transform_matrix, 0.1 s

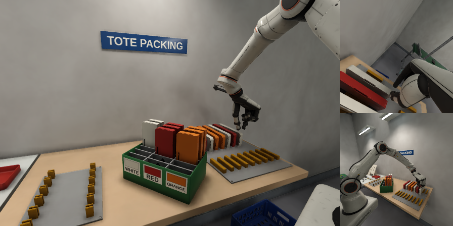R 559 -459 111, -1 -1 -100, -32 -95 1, 4, tips 21 48 176, 22 85 178, 9 62 105, -14 57 94, -30 55 84. Base. Camera 146 399 395, 74 -62 -24, -64 -77 2
matrix: 0.947 -0.323 -0.006 0.559 -0.323 -0.946 -0.008 -0.459 -0.003 0.009 -1.000 0.111; gripper: 0.004; thumb: 0.021 0.048 0.176; index: 0.022 0.085 0.178; middle: 0.009 0.062 0.105; ring: -0.014 0.057 0.094; little: -0.030 0.055 0.084
base: 0.000 0.000 0.000

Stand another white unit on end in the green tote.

matrix: 0.947 -0.321 -0.005 0.560 -0.321 -0.947 -0.010 -0.459 -0.002 0.011 -1.000 0.112; gripper: 0.003; thumb: 0.021 0.048 0.177; index: 0.022 0.085 0.179; middle: 0.009 0.062 0.106
